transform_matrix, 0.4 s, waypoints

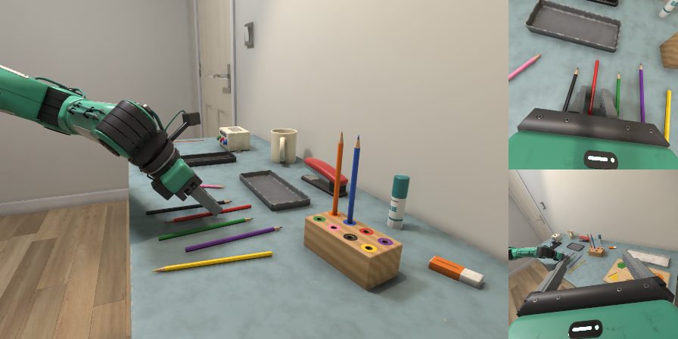R 507 -474 1104, 73 65 -22, 65 -76 -7, 110. L 677 63 802, 65 5 -76, 7 -100 0, 27. Camera 552 -484 1050, 34 89 -30, 93 -36 0
right matrix: 0.210 0.652 0.729 0.507 0.090 -0.755 0.649 -0.474 0.973 -0.071 -0.218 1.104; gripper: 0.110
left matrix: 0.755 0.072 0.652 0.677 0.051 -0.997 0.050 0.063 0.654 -0.005 -0.757 0.802; gripper: 0.027

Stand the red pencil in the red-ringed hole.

right matrix: 0.210 0.652 0.729 0.507 0.091 -0.755 0.649 -0.474 0.973 -0.070 -0.218 1.105
left matrix: 0.753 0.071 0.654 0.682 0.052 -0.997 0.048 0.065 0.656 -0.002 -0.755 0.792
